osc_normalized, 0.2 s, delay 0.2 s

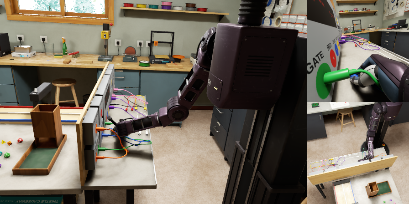R 456 -445 10, 59 -44 -67, -54 -84 8, 1, tips 16 28 105, 13 47 107, 6 37 57, -8 34 51, -17 33 47. Base. Camera 348 619 611, -8 -92 -38, -100 6 6

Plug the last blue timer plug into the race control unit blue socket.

[-0.046, -0.061, 0.084, 0.087, -0.026, 0.161, 1.00, -0.006, -0.010, 0.007, -0.008, 0.008, 0.010, 0.000, 0.000, -0.008, -0.006, -0.001, -0.010, -0.001, 0.007, -0.009, 0.000, 0.000, 0.000]
